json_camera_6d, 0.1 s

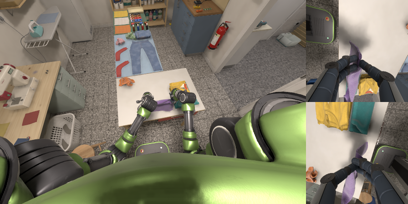R 159 -21 846, -8 28 96, 46 86 -22, 0, tips 0 -6 142, 12 -4 145, -12 3 145. L -33 7 833, 2 27 96, -23 -93 27, 1, tips 0 12 145, 12 -7 147, -12 -5 146. Base. Head -9 63. Camera 1803, 0 -45 -89
{"right": {"position": [0.159, -0.021, 0.846], "rotation": [0.886, -0.419, 0.198, 0.456, 0.862, -0.219], "gripper": 0.000, "thumb": [0.000, -0.006, 0.142], "index": [0.012, -0.004, 0.145], "middle": [-0.012, 0.003, 0.145]}, "left": {"position": [-0.033, 0.007, 0.833], "rotation": [-0.973, 0.226, -0.040, -0.228, -0.935, 0.271], "gripper": 0.001, "thumb": [0.000, 0.012, 0.145], "index": [0.012, -0.007, 0.147], "middle": [-0.012, -0.005, 0.146]}, "base": [0.000, 0.000, 0.000], "head": [-0.152, 1.100]}

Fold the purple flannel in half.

{"right": {"position": [0.154, -0.034, 0.889], "rotation": [0.886, -0.413, 0.209, 0.456, 0.856, -0.243], "gripper": 0.000, "thumb": [0.000, 0.012, 0.131], "index": [0.012, -0.020, 0.134], "middle": [-0.012, -0.015, 0.135]}, "left": {"position": [-0.038, -0.007, 0.875], "rotation": [-0.973, 0.225, -0.047, -0.228, -0.927, 0.297], "gripper": 0.000, "thumb": [0.000, -0.015, 0.129], "index": [0.012, 0.016, 0.134], "middle": [-0.012, 0.016, 0.135]}, "base": [0.000, 0.000, 0.000], "head": [-0.152, 1.100]}
